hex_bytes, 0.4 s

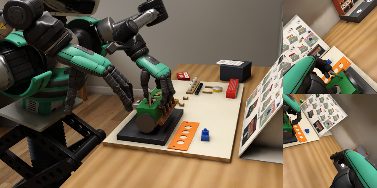R -100 228 584, 1 100 0, 99 -1 16, 96, tips 15 -12 123, 21 106 124, 4 106 125, -13 107 122, -28 104 102. L 26 331 863, -1 100 1, -86 -1 51, 27, tips 14 -27 124, 24 -69 125, 6 -69 125, -10 -40 66, -21 -39 59. Base. Camera 1256, -2 34 94, 100 6 0

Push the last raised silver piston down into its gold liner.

8008008008008008000008008008008008008008008008008008008008008008008017E87717FD81D7FFA8380F816805800800800800800800800800800800800800800800800
